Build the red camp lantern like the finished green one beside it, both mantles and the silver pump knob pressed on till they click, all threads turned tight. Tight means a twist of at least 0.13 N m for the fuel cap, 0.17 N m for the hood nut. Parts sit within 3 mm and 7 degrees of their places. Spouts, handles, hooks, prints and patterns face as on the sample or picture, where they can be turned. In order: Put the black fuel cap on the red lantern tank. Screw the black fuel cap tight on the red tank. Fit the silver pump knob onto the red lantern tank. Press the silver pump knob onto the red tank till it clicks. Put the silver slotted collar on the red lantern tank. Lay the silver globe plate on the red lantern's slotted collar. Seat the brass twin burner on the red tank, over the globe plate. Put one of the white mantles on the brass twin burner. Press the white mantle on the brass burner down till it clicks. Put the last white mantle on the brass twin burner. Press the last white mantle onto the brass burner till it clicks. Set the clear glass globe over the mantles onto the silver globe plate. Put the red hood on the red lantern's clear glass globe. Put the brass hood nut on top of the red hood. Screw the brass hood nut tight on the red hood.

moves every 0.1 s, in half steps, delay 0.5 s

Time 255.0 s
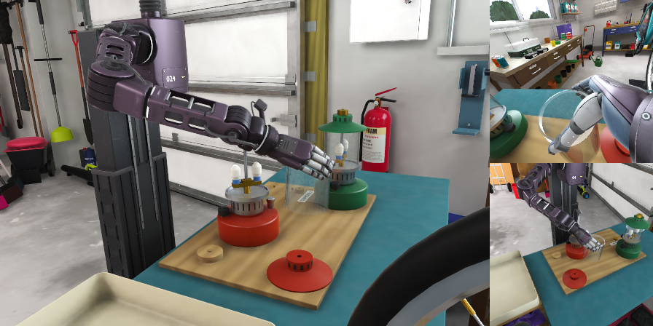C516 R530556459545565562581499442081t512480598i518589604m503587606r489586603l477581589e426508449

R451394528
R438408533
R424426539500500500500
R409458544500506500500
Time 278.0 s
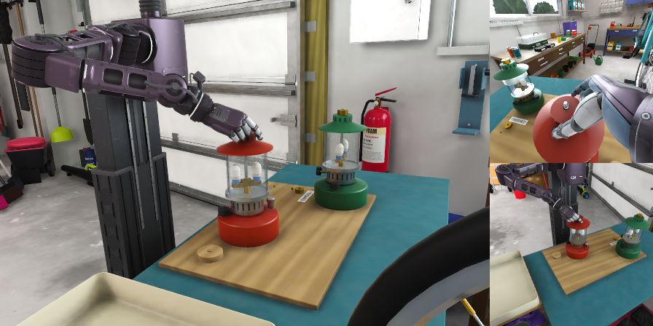C516 R496548475539571559584500445045t512499605i512577606m505537558r491534551l482534547e396500449

Rl501500501
Rl500500501
Rr500500501
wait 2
Rm500501501
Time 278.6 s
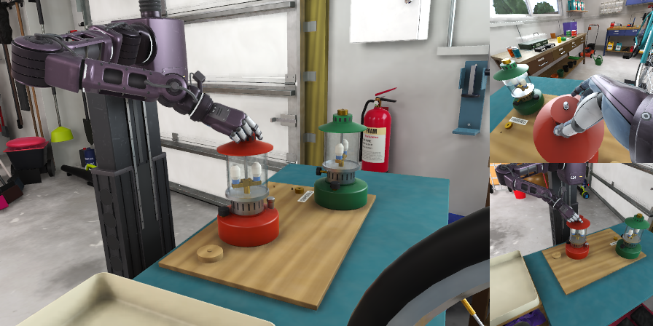C516 R496547475539571559584500445043t512501605i512577606m505536562r492533555l482533550e396500449

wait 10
Rm500499500
hold
hold
hold
hold
hold
Rm499501500
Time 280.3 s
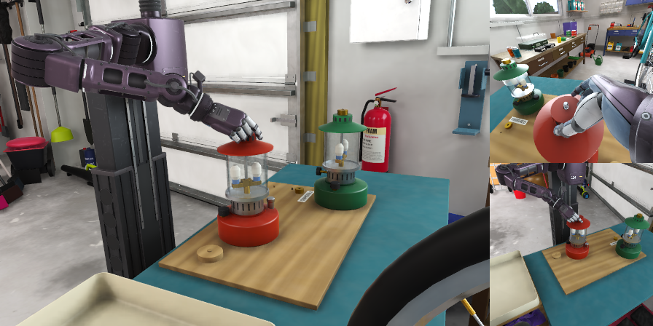C516 R496547475539571559584500445043t512501605i512577606m505536562r492533555l482533550e396500449

hold
Rm500501500
hold
hold
hold
hold
Rm500500501
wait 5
Rm500499501
hold
hold
hold
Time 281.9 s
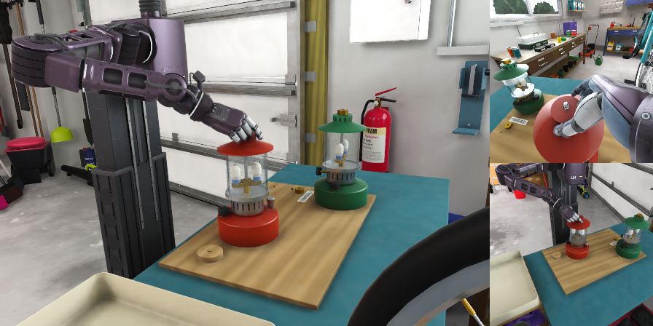C516 R496547475539571559584500445043t512501605i512577606m505536563r492533555l482533550e396500449

R496486495
R494472484m500501500
R501464469
R520466458497496501500
R555484452496490502500e554496487
R587508452499484502500
R603528455503480499500
R603540462504474498500
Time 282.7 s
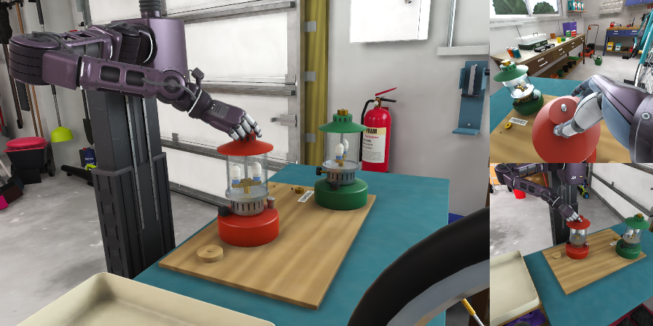C516 R495544472539571559584500445043t512501605i512577606m505536563r492533555l482533550e394498449

R588556479507468497500
R567570496508464495500
R538584515508464495500
R515592529507464497500
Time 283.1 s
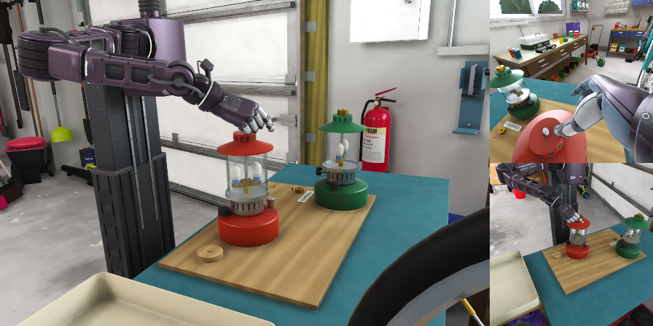C516 R507542462533572561588500452043t512501605i512577606m505537563r492533555l482533550e409500447

R496592536504466498500
R486586539503468499500
R484566532502476501500
R486544525502484501500
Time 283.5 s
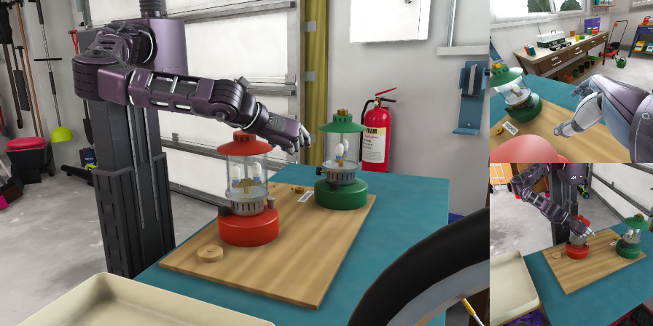C516 R524557459517567572597500477043t512501605i512577606m505537563r492533555l482533550e431515451

R490522515
R495510508
hold
hold
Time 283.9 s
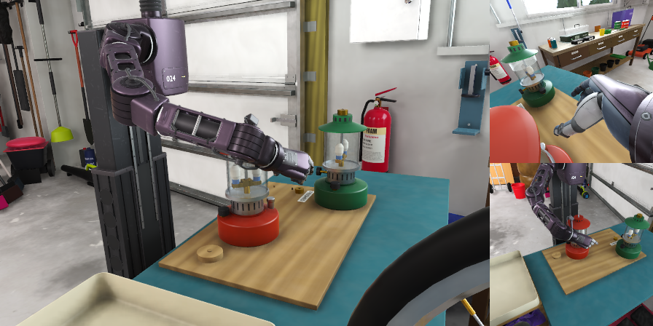C516 R522573466501565576600500498043t512501605i512577606m505537563r492533555l482533550e441525459

R501498503500498500500
hold
hold
hold
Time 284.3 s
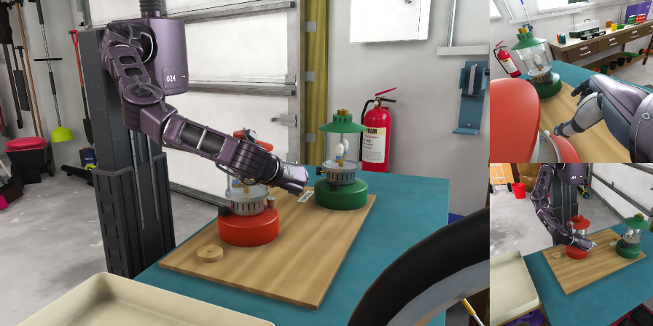C516 R520577468499564577600500501043t512501605i512577606m505537563r492533555l482533550e442527460

hold
hold
hold
hold
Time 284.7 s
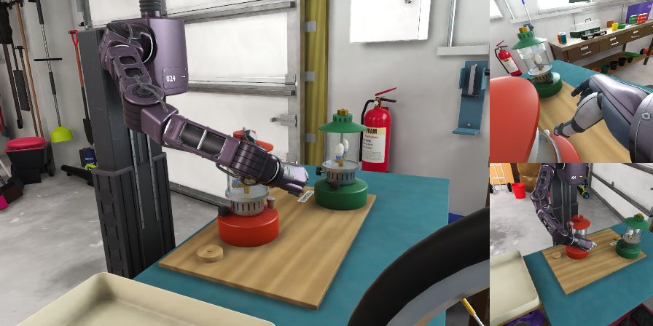C516 R520577468498564577600500502043t512501605i512577606m505537563r492533555l482533550e443527460

R496498502
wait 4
R498500503
R495500504
R494498506
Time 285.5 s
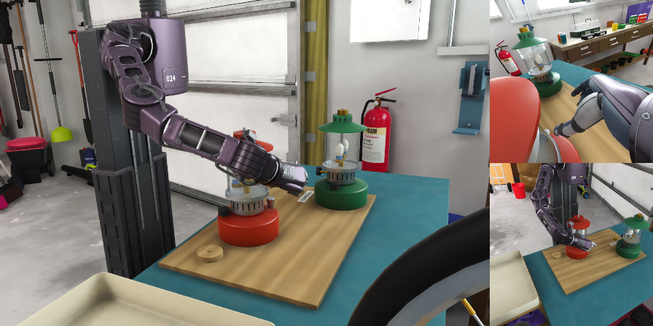C516 R520577468498564577600500502043t512501605i512577606m505537563r492533555l482533550e442527460

R491498506
R490500508
R490500508
R491498506
R494498506
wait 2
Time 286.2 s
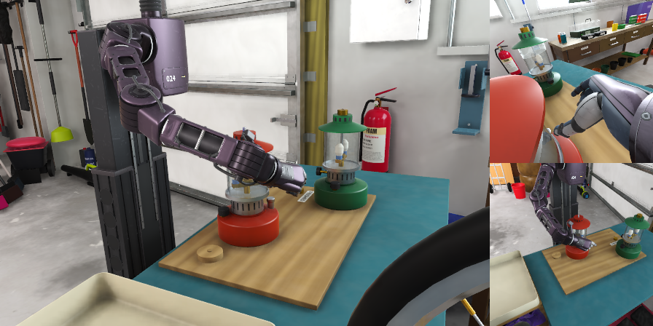C516 R519577468498564577600500502043t512501605i512577606m505537563r492533555l482533550e440527459

Rt501500499
hold
hold
R514498500498500499500
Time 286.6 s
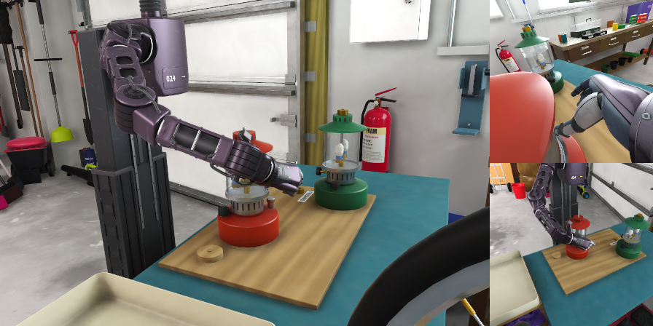C516 R517577469498564577600500502043t512501605i512577606m505537563r492533555l482533550e438527459

R528494504496498499500
R536478533490488501500e534480503
R533462570484478499500e526468493
R529452591479472496500
R525450597477470495500
R522450598477468495500
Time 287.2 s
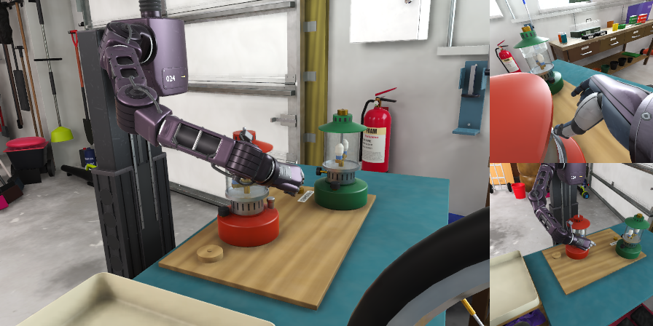C516 R520576469498565576600500503043t513502604i512577606m505537563r492533555l482533550e441527460

R520452597479468496500
R518456597480470494500
R514458595479470491500e540464512
R510460595479470489500e543462514
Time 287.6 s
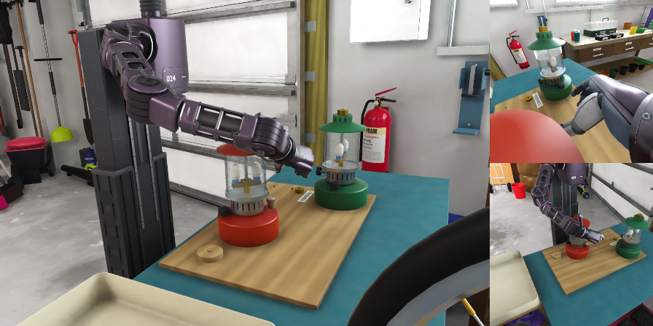C516 R527567486485576563597500523043t513501604i512577606m505537563r492533555l482533550e446521459

R503462595479470489500e540464516
R493472591482470488500e534474517
R484482587480472487500e528478516
R475512582479476484500e523490515
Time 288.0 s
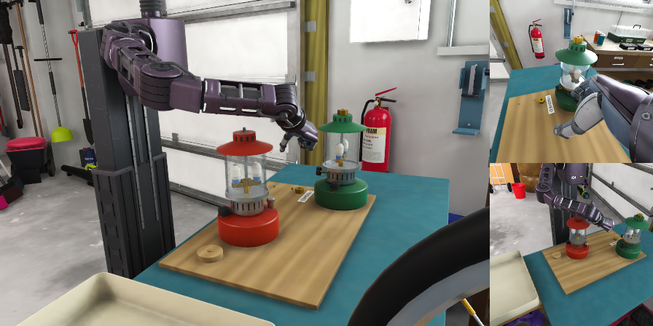C516 R530559505477585547590500544043t513501604i512577606m505537563r492533555l482533550e455514461

R473540578479478481500e522498517
R485570567480484482500
R503586557484492485500
R516596549485496486500
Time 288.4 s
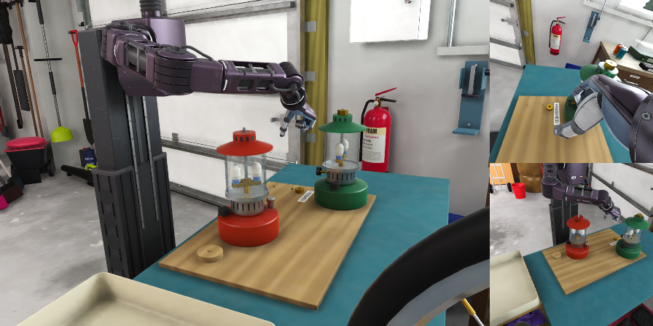C516 R529555520476592532581500559043t513501604i512577606m505537563r492533555l482533550e462508464

R522598543485498486500
R525598538485500486500
R527598535487500487500
R529596533488502490500e522548565
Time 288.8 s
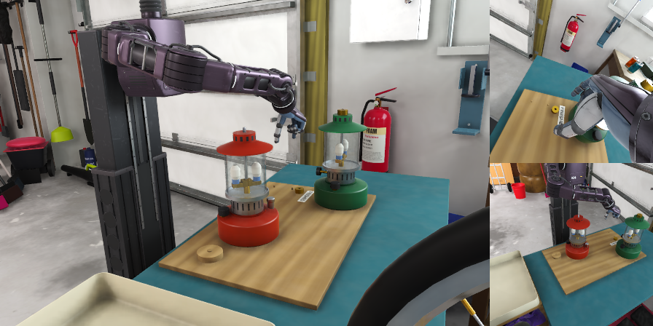C516 R527567533485598516573500568043t513501604i512577606m505537563r492533555l482533550e467511469

R528590530488502490500
R524568523491502492500
R516546513494502494500
R508522505
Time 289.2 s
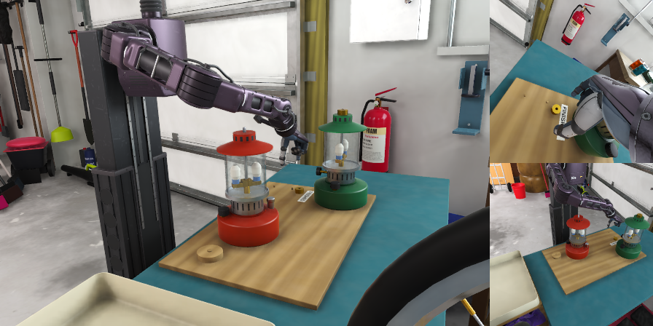C516 R532587541494600506573500569043t513501604i512577606m505537563r492533555l482533550e472521480

R503510502
R501504503499500497500
hold
hold
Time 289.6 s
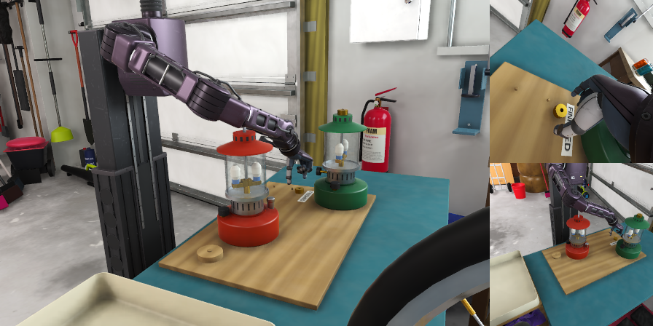C516 R537602545499600500573501568043t513501604i512577606m505537563r492533555l482533550e475529491

hold
hold
hold
Rt500499501i501502500m500500503
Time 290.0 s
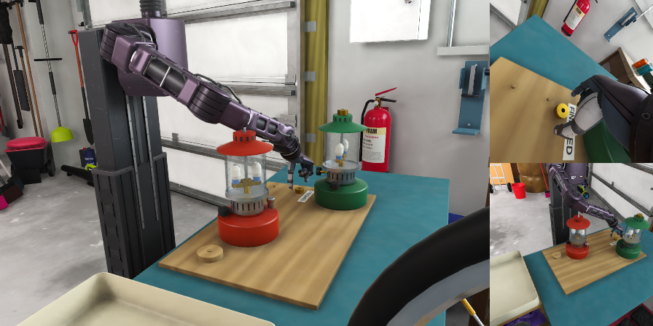C516 R538603545500600500573500568043t513501604i512577606m505537563r492533555l482533550e475530492

Rt500495501i503506500m499504519
Rt500491500i505509499m499521535
Rt500490499i506509499m500541536
Rm501547523
Ri503503499m501531507
Rm501517501
hold
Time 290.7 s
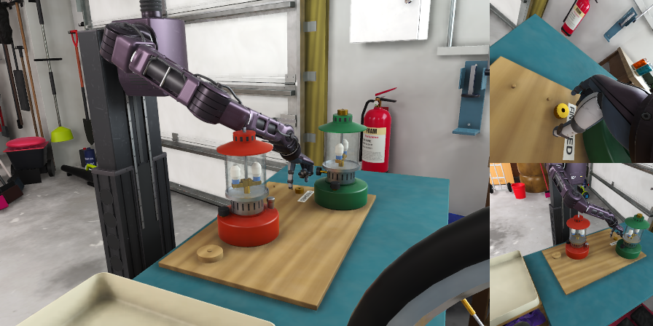C516 R538603545500600500574500568053t513496605i515583605m504541583r492533555l482533550e475530492

Rm500503500
hold
hold
hold
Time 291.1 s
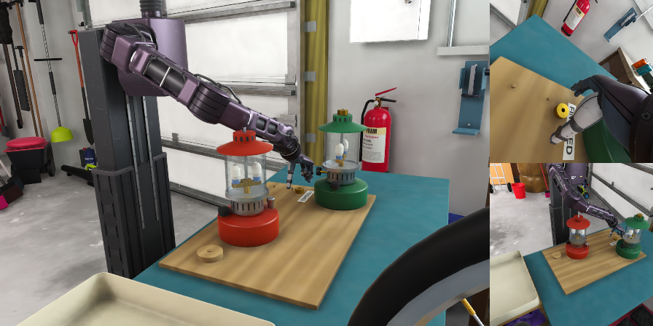C516 R538603545500600500574500568081t513490603i520589604m505586606r492533555l482533550e475530492

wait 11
R502510501t500507501i500495501m500496499
R504522501t500516501i500484501m500488499
R503528499i500484501m500488500
R500526500t499512500i500487500m500487500
R499516502i500495500m500488500
Rt500506500i500495500m500495500
Ri500496500m500495500
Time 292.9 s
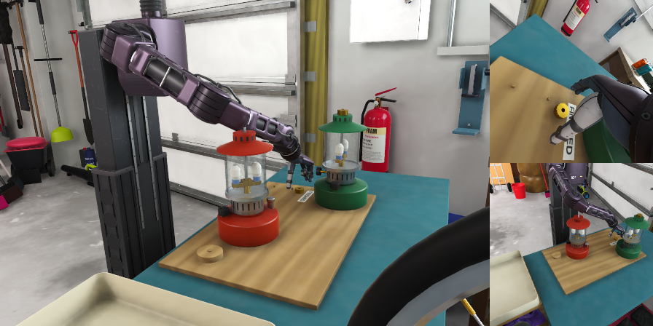C516 R538605545500600500574500568080t513494604i520586605m505587605r492533555l482533550e475531493

Rt500505500i500498500m500499500
Rt500510499i499496500m500496500r500501498l500500498
Rt500504500i500495500m500495500r500501500l501500500
Rt500504500i500495500
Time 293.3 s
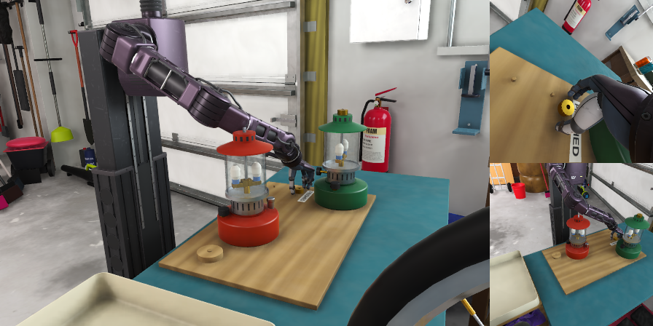C516 R538609545500600500573500568048t512509604i520570605m505570605r492533555l482533550e475533495

Rt500503500i500495500m500495500r500500501l500500501
Rt500503500i500495500m500495500
Rt500503500i500495500m500495500
Rt500503500i500495500m500495500
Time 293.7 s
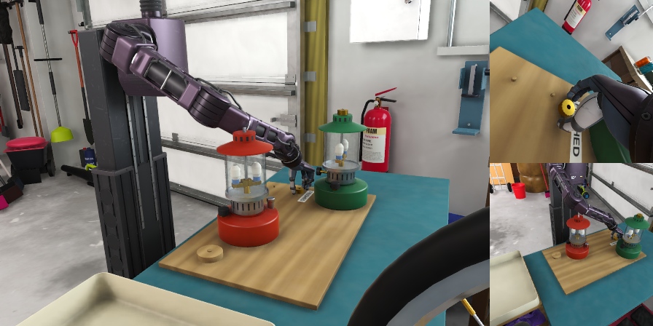C516 R538609545500600500574500568038t513516604i520566605m505567605r492534554l482533549e475533495

Rt500503500i500495500m500495500
Rt500504500i500495500m500495500
Rt500499500i500501500m500495500
Ri500501500m500495500
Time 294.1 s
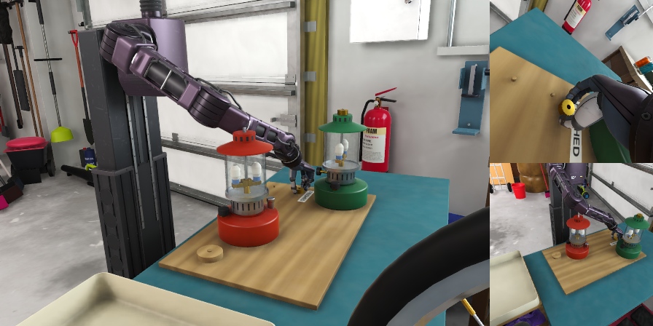C516 R538609545500600500574500568028t513519604i520560605m505561605r492534555l482533550e475533495

Rt500506499i499496499m500499499
Rt501514497i499492498m500497498r500500498l500500498
Rt501513497l501500498
Rt501513497m500496498r500500497
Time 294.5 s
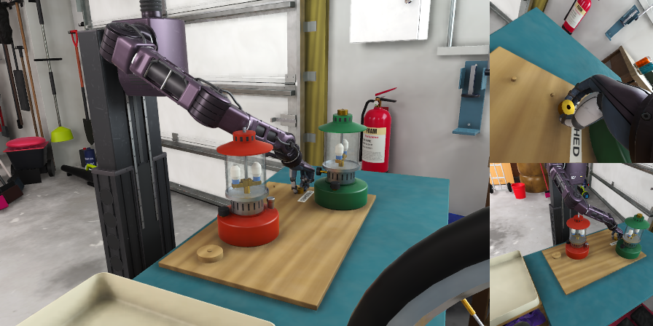C516 R538609545500600500574500568022t513520605i520556606m505555605r492534555l482533550e475533495

Rt501513497i499493498m500495498l501500498
Ri499492498r500500498
Rr500500498l500500498
Rt502514496r500500498l500500498
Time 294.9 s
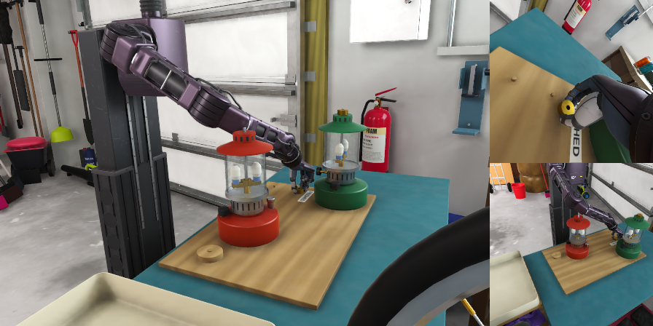C516 R538609545500600500574500568020t512522604i520555605m505554605r492534554l482533549e475533495

Rr500500498
R499498502t502515496m499494498r500500498l500500498
R499484502i499491498r500500498
R498466499500498500500r500501498l500501498
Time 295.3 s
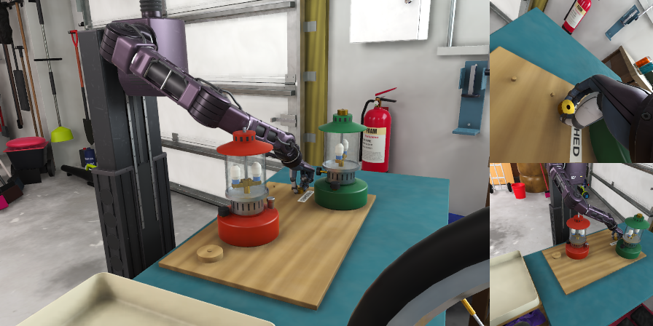C516 R538609545500600500574500568020t512522604i520555605m506554605r492534552l483533547e475533495

R491442485500490500500t502515496i498491497
R479424470500482500500i498490497e498444437
R469412456499474502500t502518494m500493497r500501499l500501499e490438427
R466410449499468502500t502518495e480440428
R466410446500466500500e473446432
